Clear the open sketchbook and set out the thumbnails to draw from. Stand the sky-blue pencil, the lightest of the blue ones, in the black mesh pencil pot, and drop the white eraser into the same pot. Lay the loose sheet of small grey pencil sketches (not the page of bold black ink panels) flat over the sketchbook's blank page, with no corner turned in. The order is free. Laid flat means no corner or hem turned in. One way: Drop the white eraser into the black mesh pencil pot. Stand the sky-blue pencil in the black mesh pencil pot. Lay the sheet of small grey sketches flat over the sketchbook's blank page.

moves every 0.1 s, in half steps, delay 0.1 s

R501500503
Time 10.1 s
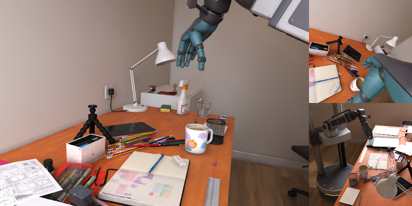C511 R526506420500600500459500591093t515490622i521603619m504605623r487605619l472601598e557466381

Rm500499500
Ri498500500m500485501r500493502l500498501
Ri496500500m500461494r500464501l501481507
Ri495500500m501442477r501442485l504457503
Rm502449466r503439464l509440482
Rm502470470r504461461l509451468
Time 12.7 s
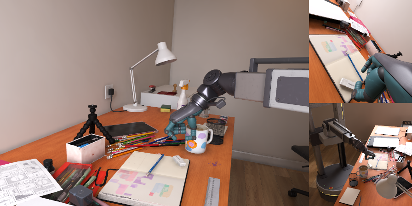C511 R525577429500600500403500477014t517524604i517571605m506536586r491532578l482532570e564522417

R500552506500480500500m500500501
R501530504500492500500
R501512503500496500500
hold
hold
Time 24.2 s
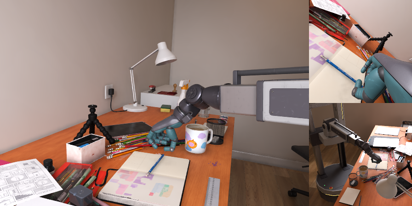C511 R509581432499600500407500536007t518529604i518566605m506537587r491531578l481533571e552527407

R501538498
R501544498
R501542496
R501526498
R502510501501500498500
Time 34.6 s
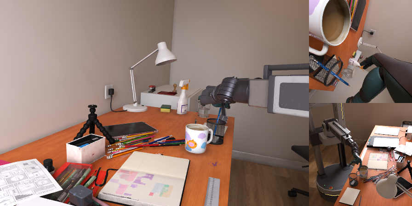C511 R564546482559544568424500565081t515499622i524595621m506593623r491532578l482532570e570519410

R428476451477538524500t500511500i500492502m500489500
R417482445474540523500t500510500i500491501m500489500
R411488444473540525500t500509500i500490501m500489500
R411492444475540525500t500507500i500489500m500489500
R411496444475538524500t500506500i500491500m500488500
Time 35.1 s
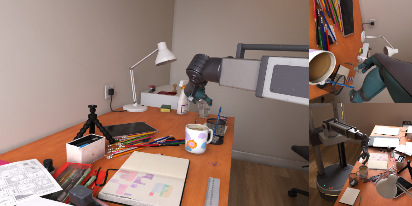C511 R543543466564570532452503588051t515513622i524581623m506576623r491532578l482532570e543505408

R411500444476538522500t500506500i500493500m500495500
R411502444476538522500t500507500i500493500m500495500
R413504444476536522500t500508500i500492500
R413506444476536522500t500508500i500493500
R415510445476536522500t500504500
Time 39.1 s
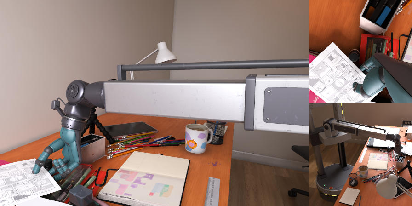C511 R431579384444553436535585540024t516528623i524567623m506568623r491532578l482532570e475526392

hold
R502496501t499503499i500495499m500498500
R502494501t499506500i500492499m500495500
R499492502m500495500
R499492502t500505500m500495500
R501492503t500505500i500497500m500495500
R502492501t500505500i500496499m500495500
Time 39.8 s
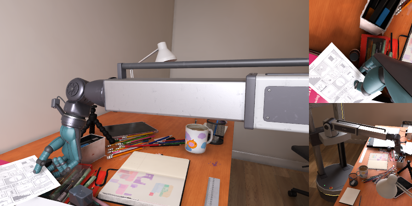C511 R431578384444553436535585540010t515535622i524559622m506561623r491532578l482532570e475525392

R502492501t500505500i500496499m500495500
R502492501t500505500i500496499m500495500
R501492503t500505499i500497499m500495500
R501492503t500505500i500497499m500495500
R501492503t500505500i500496499m500494500
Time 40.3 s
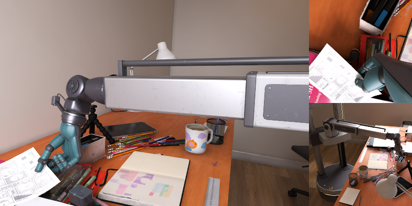C511 R431575384444553436535585540000t515541623i524554621m506554624r491532578l482532570e475523392

R500490500t500506499i500497499m500494499
R500476500i500496499m500494499
R501460503t500505498i499498499m500496498
R501438503t501507497i499497499m500495497r500499498l501500499
R501422503t501508497m500494497r500499496l501500498
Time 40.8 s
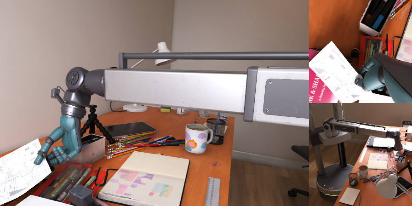C511 R431567384444553436535585540000t515541623i524553621m507553624r491532578l482532570e475515392

R502416501l501500497
R502420501r500499496
R500432500
R499450502l501500499
R501472503
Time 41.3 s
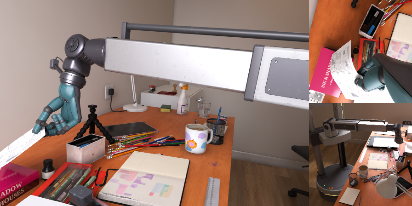C511 R431548384444553436535585540000t515541623i525553621m507552624r492531574l482532567e475499391

hold
hold
hold
hold
hold
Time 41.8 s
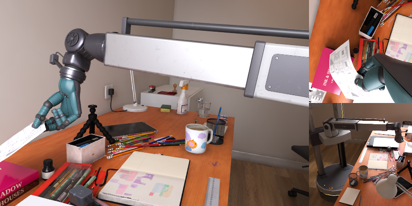C511 R431547384444553436535585540000t515541623i525553621m507552624r492530574l482531566e475498392

hold
hold
hold
hold
hold
R507482504500498500500
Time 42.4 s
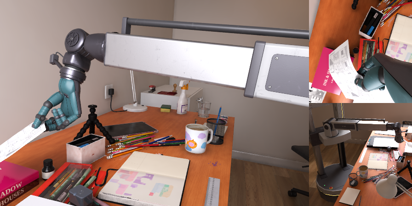C511 R431546384444553436535585540000t515541623i525553621m507552624r492530574l482531566e475498392

R517466512500494500500
R543462524500486500500
R565468538500480500500
R579478547498476499500
R585488549498476499500
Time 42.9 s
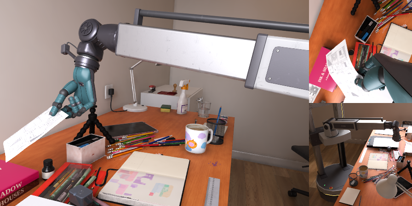C511 R444539391453553429529585544000t515541623i525553621m507552624r492530574l482531566e484491400

R587498549500476500500
R587504549500478500500
R587510549501478498500
R586514551501478498500
R584516551500478500500
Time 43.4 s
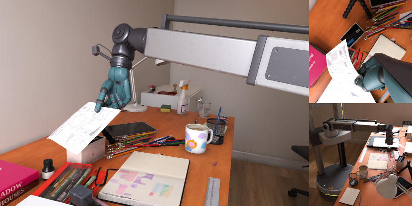C511 R469540404469553421519585549000t515541623i525553621m507552624r492530574l482531566e502492413

R584518551500480500500
R584522551501480498500
R583524550501480498500
R580528551500480500500
R579532553500478500500
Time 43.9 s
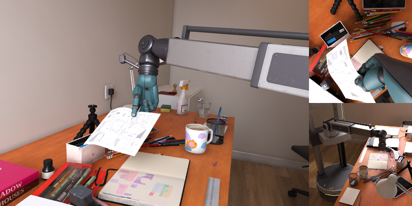C511 R494547418486553416508585552000t515541623i525553621m507552624r492530574l482531566e518498426

R575538554501478498500
R569544552501480498500
R555552550500486500500
R543560550500492500500
R528564543
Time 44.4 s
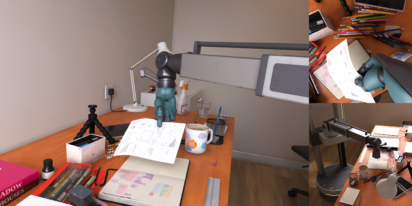C511 R510561431497552415501585552000t515541623i525553621m507552624r492530574l482531566e529509439

R520564536
R514560528
R510556520
R508552513
R506548508
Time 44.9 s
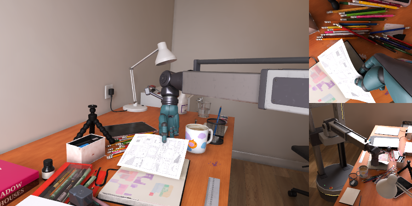C511 R512576437497552415501585552000t515541623i525553621m507552624r492530574l482531566e532523445

R503540505
R503532503
R501518503
hold
hold
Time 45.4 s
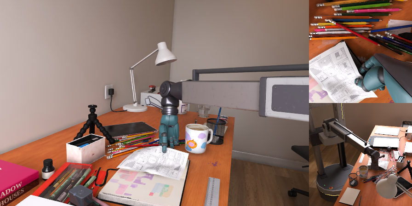C511 R513583438497553415501585553000t515541623i525553621m507552624r492530574l482531566e532529446

R502498501
hold
hold
hold
R502498501
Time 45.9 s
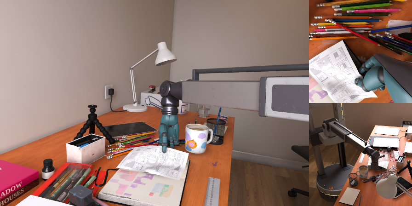C511 R513583438497553415501585553000t515541623i525553621m507552624r492530574l482531566e532529445

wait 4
R500498500t500505498i499500500m499498498
R501496498t500493499i500511502m500509500r500500501l500500502
R501494498t500479499i500522502m499522499r500501503l500500504
R501494498t500474499i500522502m499526500
R501494498i499517500m499519498r500501503l500501502
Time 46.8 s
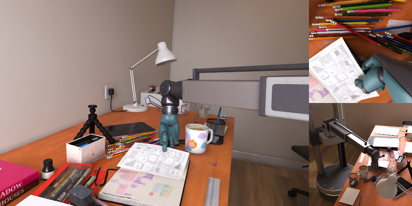C511 R513581437497553415501585553032t515525623i525572623m507571624r492531577l482531569e532528445

R502494501502500501500m500509499l500501502
R502496513509500499500t500497500i499507500m500507500
R501492528517500499500i500506500m500506500
R503484543527500500500i500506500
R503472547532500500500i500503500m500501500
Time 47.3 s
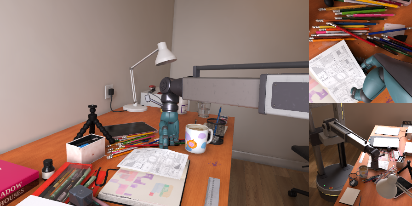C511 R513579442498563422502578563052t515515622i523582623m506582623r492532578l482532570e532524444

R502440532521500499500i500499500m500498500
R501410515511500499500
R501400504
R500406500i500499500
R500426500
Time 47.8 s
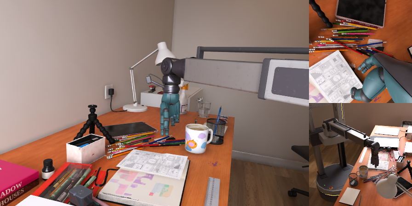C511 R513561447498571430502570571050t515515622i523581623m506580623r492532578l482532570e532504442

R502448501
R502476501
R502492501
hold
hold
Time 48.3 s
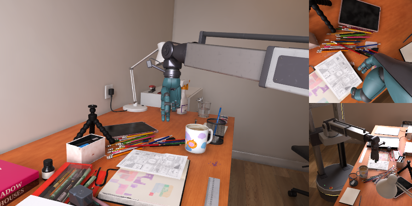C511 R513551447498571430502570571050t515515622i523581623m506580623r492532578l482532570e532498443

hold
hold
hold
hold
hold
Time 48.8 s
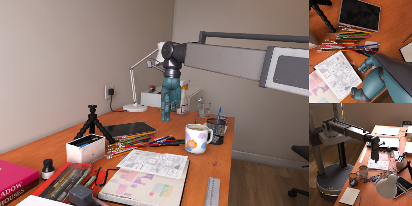C511 R513551447498571429502571571050t515515622i523581623m506580623r492532578l482532570e532498443

hold
hold
hold
hold
hold
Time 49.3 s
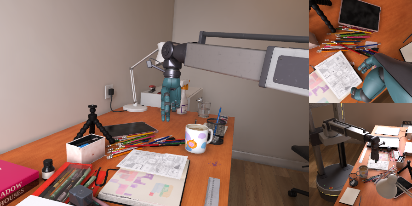C511 R513551447498571429502571571050t515515622i523581623m506580623r492532578l482532570e532498443

done
